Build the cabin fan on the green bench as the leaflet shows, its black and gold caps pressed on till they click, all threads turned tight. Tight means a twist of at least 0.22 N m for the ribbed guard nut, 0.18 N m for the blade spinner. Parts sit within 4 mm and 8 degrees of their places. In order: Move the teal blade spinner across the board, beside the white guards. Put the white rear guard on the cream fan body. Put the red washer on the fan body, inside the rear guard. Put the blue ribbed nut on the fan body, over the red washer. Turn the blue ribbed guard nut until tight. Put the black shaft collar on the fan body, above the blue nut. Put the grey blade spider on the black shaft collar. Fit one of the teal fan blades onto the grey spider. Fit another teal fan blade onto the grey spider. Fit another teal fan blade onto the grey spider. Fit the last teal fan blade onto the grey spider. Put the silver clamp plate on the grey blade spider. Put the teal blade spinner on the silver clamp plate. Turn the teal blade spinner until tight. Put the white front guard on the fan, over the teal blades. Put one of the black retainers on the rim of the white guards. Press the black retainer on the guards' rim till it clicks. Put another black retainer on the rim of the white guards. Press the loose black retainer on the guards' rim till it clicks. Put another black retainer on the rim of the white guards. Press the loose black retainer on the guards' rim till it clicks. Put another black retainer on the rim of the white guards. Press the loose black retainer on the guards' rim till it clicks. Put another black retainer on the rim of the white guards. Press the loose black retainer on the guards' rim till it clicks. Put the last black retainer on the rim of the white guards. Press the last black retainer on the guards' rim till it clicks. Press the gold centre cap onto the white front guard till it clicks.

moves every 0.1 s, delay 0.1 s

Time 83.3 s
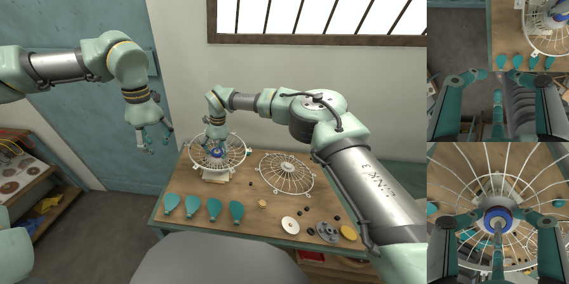C540 R502606365501600500599499513054t500466647i531518646m470518646e552535317 L452571335501600501591499541042t500529646i525485646m474486646e390518302

R501499499500505501500t500501499i498499499m502499499
R502499498500524500500t500510495i487492494m513492494
R502500499500545500500t500521490i475485486m525485486
R501499499500561500500t500526488i469482482m530482482e500508500
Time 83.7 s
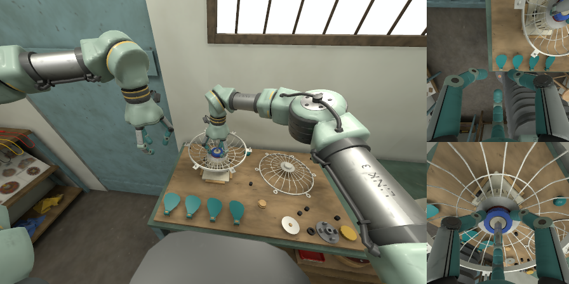C540 R502606365500600500600500499046t500469646i527515646m474515646e552535317 L452571335501600501591499541042t500529646i525485646m474486646e390518302

R501498498500567500500i470483483m529483483
R501498498501569500500
R501498498500569500500i471483484
R502498498500570500500
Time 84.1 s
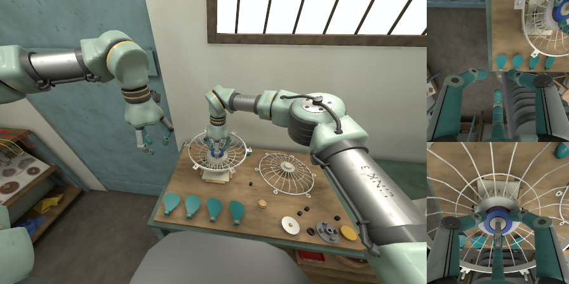C540 R502606365500600499577500437044t500470646i526515645m474515645e552537317 L452571335501600501591499541042t500529646i525485646m474486646e390518302

R502498498500570500500
R502498498500570500500
R502498498501567500500
R501498498500553500500
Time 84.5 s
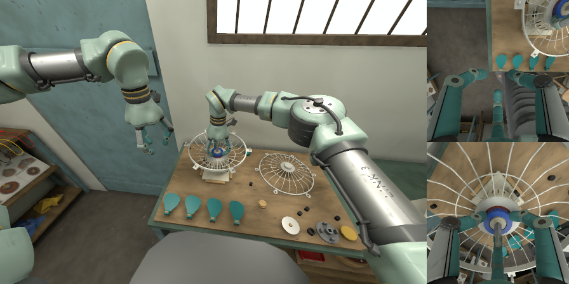C540 R502606365500600500496500400044t500470646i526515645m474515645e554538317 L452571335501600501591499541042t500529646i525485646m474486646e390518302

R501498498500537500500
R501498498500525500500
R501498498500520500500
R501498498500518500500
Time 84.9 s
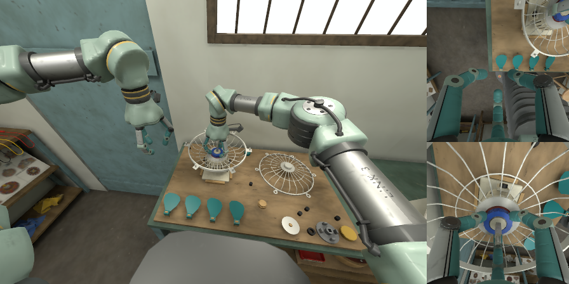C540 R502606365500600500453500412044t500470645i526515645m474515645e553539317 L452571335501600501591499541042t500529646i525485646m474486646e390518302

R502498498500518500500
R502498498500518500500
R502498498500518500500
R501498498500518500500
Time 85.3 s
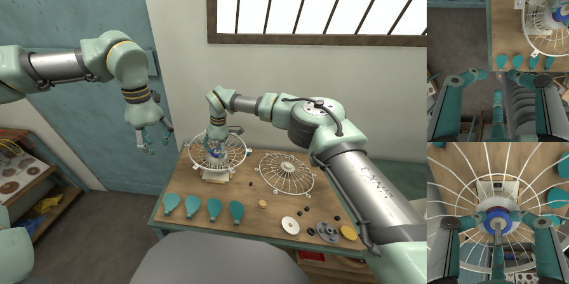C540 R502606365500600500436500423044t500470645i526515645m475515645e554539317 L452571335501600501591499541042t500529646i525485646m474486646e390518302

R501498498500518500500
R501498498500519500500m528481483
R502498497500519500500
R502498497500519500500
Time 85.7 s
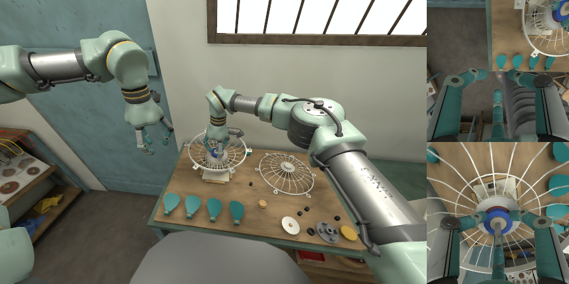C540 R502606365500600500421499439044t500470645i527514645m475516645e554540317 L452571335501600501591499541042t500529646i525485646m474486646e390518302

R502498497500518500500
R502498497500515500500i469485483m526479483
R502498497500511500500
R501498498500499500500i467487483m525478484
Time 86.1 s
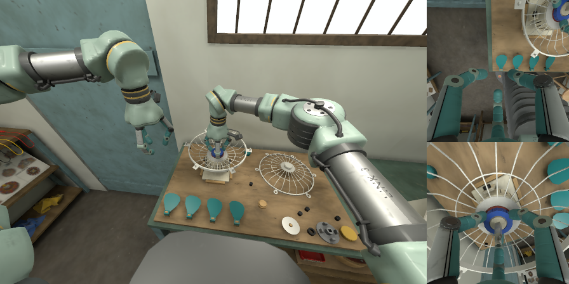C540 R502606365500600500411500454044t500470645i528513645m477517645e554540317 L452571335501600501591499541042t500529646i525485646m474486646e390518302

hold
Ri467488483m524477484
hold
hold
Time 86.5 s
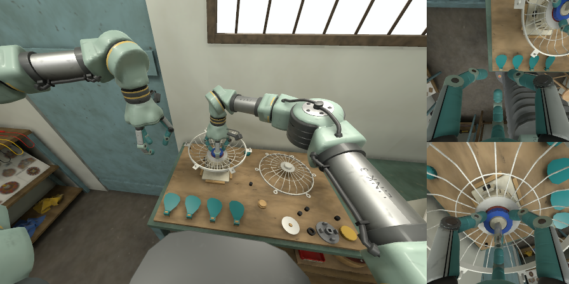C540 R502606366500600500413500451044t500470645i527514645m476516645e553540317 L452571335500600501591499541042t500529646i525485646m474486646e390518302

Rt500520492i474488488m522484488
Rt500508498i489496497m508492497
Rt500499500i501500500m499500500
R501496498t500498500i501501500m498501500
R502482498t500497500i502502500m497501500
R502464498t500497500i503502500m497501500
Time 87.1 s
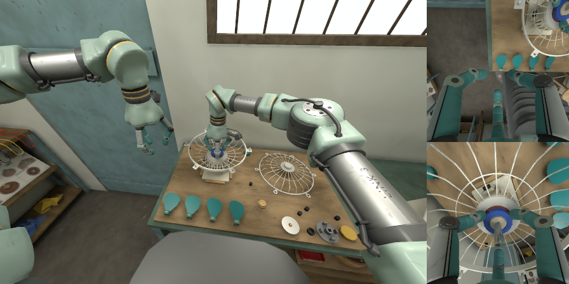C540 R502606366500600500412500452049t500467646i530515646m474518646e553540317 L452571335501600501591499541042t500529646i525485646m474486646e390518302

R502445497501499500500t500494500i505504500m494502500
R504438495501497500500m494502500
R511443489500496500500i503503501m495501501
R521456481500495501500t500498501
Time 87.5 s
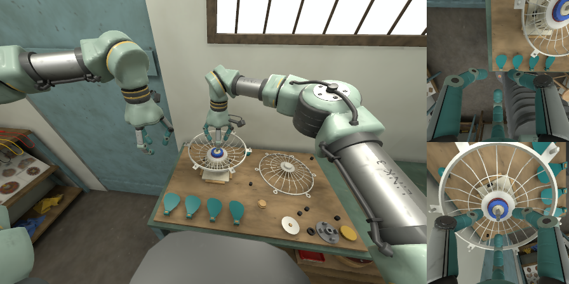C540 R503586365500600501414500450061t500461646i534518646m467520646e554527315 L452571335501600501591499541042t500529646i525485646m474486646e390518302

R534476471500493501500m498500501
R545492463500492501500i500501500
R551507458500491500500
R552515456500491500500
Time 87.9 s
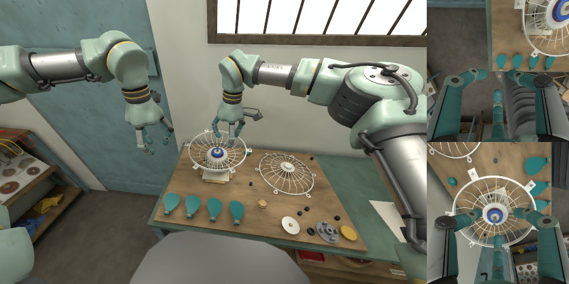C540 R516582354499600501418500443064t500460647i535520647m466520647e573522311 L452571335501600501591499541042t500529646i525485646m474486646e390518302

R550522456500490500500
R550525457499490500500
R549528458499490501500
R549529458499490501500
